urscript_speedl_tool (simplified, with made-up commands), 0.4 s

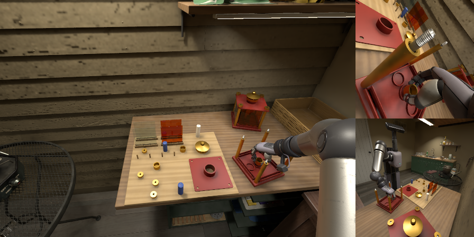R 336 549 420, 5 100 2, -56 1 83, 21, tips 13 21 104, 20 52 105, 5 55 105, -8 36 47. Base. Camera 594, 0 61 79, 100 0 0

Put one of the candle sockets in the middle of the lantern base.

speedl(in_tool([0.000, 0.003, 0.014, 0.05, 0.09, 0.00]), a=5)
rq_move(238)
set_thumb([0.000, 0.000, 0.000])
set_index([0.000, 0.000, 0.000])
set_middle([0.000, 0.000, 0.000])
set_ring([0.000, 0.000, 0.000])
set_base([0.000, 0.000, 0.000])
